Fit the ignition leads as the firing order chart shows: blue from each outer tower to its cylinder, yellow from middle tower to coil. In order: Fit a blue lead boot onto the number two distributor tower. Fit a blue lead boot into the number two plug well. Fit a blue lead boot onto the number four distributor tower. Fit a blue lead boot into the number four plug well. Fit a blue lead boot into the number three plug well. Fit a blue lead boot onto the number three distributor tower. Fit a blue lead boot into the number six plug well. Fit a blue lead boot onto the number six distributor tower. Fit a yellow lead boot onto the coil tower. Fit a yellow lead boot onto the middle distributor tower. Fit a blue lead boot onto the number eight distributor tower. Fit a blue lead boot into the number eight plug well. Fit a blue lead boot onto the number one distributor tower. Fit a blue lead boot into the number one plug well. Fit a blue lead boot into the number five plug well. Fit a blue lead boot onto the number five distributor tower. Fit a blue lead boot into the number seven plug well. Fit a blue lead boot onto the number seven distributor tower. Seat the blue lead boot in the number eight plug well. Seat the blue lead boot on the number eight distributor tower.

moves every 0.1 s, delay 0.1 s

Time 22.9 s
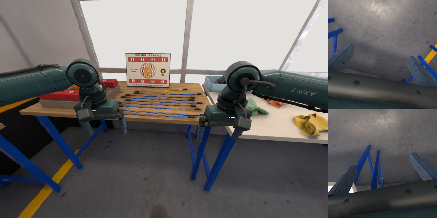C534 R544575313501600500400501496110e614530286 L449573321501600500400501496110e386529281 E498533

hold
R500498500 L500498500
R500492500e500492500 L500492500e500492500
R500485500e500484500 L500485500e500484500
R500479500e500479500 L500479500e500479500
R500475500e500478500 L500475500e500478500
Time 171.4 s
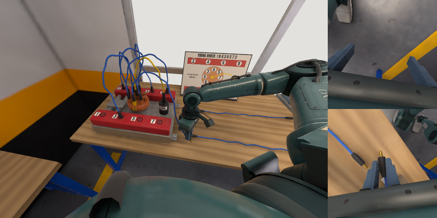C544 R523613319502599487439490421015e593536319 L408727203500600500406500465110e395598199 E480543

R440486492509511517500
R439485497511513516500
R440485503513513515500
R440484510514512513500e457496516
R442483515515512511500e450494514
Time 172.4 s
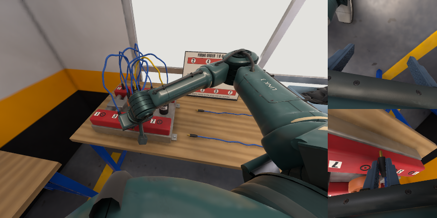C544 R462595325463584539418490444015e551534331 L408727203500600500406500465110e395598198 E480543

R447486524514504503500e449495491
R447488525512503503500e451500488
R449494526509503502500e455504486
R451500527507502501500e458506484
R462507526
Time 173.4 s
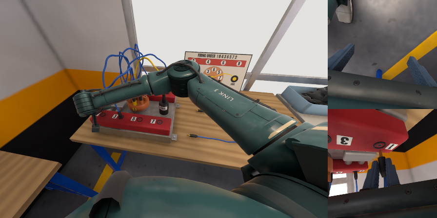C544 R420593347463568563414499450015e514538321 L408727203500600500406500465110e395598199 E480543

hold
hold
hold
R499503500
R499505499
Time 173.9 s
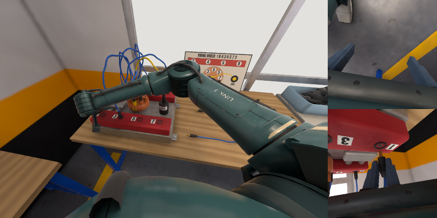C544 R420593347463568563414499450015e514538321 L408727203500600500406500465110e395598199 E480543

R499506499
R500505499
R500507500
R500509500
R500506500
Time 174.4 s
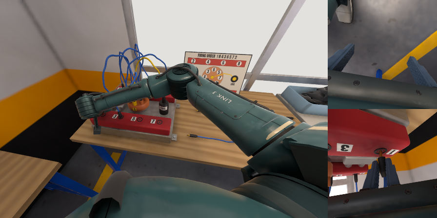C544 R420596347463568563414499449015e513540321 L408727203500600500406500465110e395598199 E480543

hold
hold
R500509500
R501515500
R501516500
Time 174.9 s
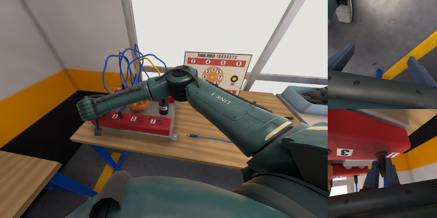C544 R420598347462567564414499450015e513542321 L408727203500600501406500465110e395598199 E480543

R501517500
R501515500
R501512500
R500506501
R500500501e499495500
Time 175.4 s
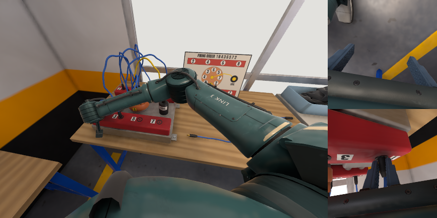C544 R420600347462566564414499449015e513543321 L408727203500600501406500465110e395598199 E480543

R500499501
hold
hold
hold
R500499501500500500512
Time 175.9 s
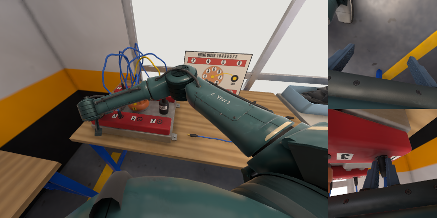C544 R420599347463568563414499449015e513541320 L408726203500600500406500465110e395597198 E480543

hold
hold
hold
R501498498
R507488488
R515478478499502500500
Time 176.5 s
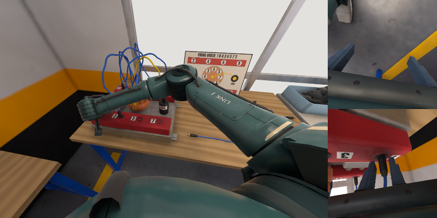C544 R421597346463568563414499450027e514539321 L408726203500600500406500465110e395597198 E480543

R527480474492508505500
R539488475485515510500e534493515
R550494480481519512500e544500517
R555498485480520513503e552506516
R558500490480520513500e558510513
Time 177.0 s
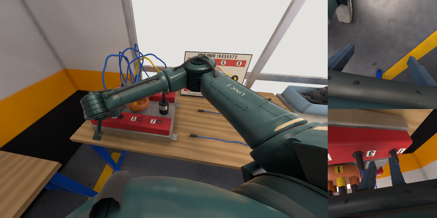C544 R438591334465575556407480468027e528537327 L408727203500600500406500465110e395598199 E480543

R558500494480521512500e563512509
R557500498479521512500e565512503
R558501501479521513500e569511496
R557501502480521513500
R556502503480521513500
